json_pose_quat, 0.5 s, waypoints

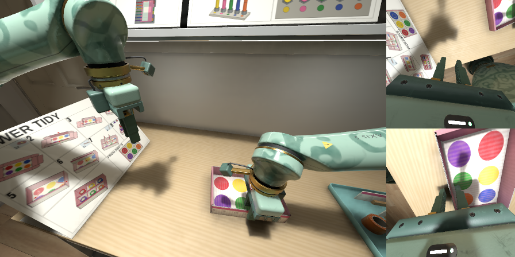R 427 -100 854, 1 0 -100, 100 9 1, 24. L 439 213 1055, 1 -1 -100, -56 -83 0, 24. Base. Camera 225 18 1237, 82 17 -55, 21 -98 0
{"right": {"position": [0.427, -0.100, 0.854], "rotation": [0.001, 0.676, 0.737, 0.003], "gripper": 0.024}, "left": {"position": [0.439, 0.213, 1.055], "rotation": [0.002, 0.956, -0.294, 0.007], "gripper": 0.024}, "base": [0.000, 0.000, 0.000]}

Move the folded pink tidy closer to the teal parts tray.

{"right": {"position": [0.426, -0.100, 0.835], "rotation": [0.001, 0.675, 0.738, 0.004], "gripper": 0.000}, "left": {"position": [0.439, 0.214, 1.055], "rotation": [0.004, 0.956, -0.292, 0.009]}}
